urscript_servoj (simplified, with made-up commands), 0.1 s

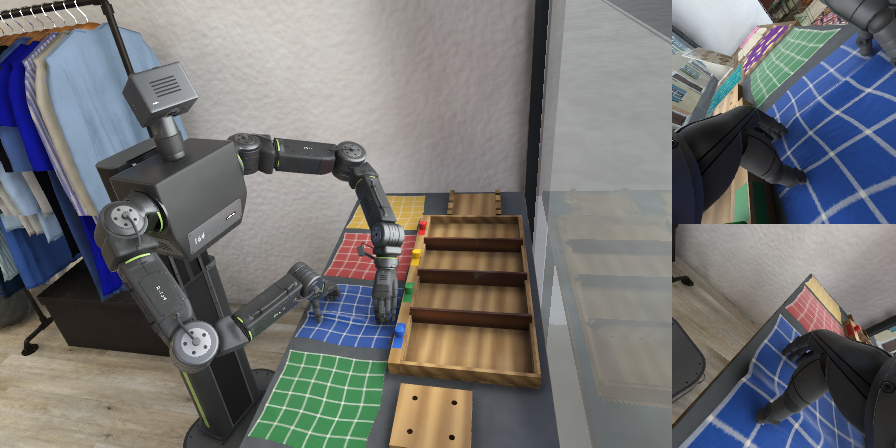R joints 45 19 -78 101 67 -60 -34, 340 90 12, 0 2 -100, -26 97 2, 76, tips 12 -7 103, 18 81 105, 3 81 105, -11 82 102, -23 82 89. L joints 68 46 -97 89 102 -37 -46, 501 134 13, 0 -1 -100, -26 97 -1, 56, tips 13 -7 106, 18 -76 108, 4 -75 105, -10 -79 102, -23 -79 90. Torso joints 740. Base. Camera 990 -697 844, -50 71 -49, 85 50 -15
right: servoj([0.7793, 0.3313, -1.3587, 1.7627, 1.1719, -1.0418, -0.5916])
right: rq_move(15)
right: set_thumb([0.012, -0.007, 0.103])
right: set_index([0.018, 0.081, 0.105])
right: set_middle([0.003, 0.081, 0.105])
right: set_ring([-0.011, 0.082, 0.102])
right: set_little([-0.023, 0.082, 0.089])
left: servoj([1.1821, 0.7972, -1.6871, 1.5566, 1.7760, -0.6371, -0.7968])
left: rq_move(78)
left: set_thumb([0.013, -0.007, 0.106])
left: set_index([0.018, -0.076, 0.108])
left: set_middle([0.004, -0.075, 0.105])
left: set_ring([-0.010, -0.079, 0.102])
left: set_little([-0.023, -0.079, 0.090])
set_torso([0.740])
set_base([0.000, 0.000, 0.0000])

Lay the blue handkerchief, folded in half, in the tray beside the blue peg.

right: servoj([0.7794, 0.3317, -1.3576, 1.7614, 1.1746, -1.0412, -0.5942])
right: rq_move(52)
right: set_thumb([0.012, 0.004, 0.105])
right: set_index([0.018, 0.077, 0.106])
right: set_middle([0.003, 0.079, 0.105])
right: set_ring([-0.011, 0.076, 0.102])
right: set_little([-0.023, 0.077, 0.091])
left: servoj([1.1731, 0.7929, -1.6835, 1.5484, 1.7841, -0.6314, -0.8097])
left: rq_move(125)
left: set_thumb([0.013, -0.016, 0.105])
left: set_index([0.018, -0.076, 0.107])
left: set_ring([-0.010, -0.077, 0.102])
left: set_little([-0.023, -0.078, 0.091])
set_base([0.000, 0.000, -0.0004])
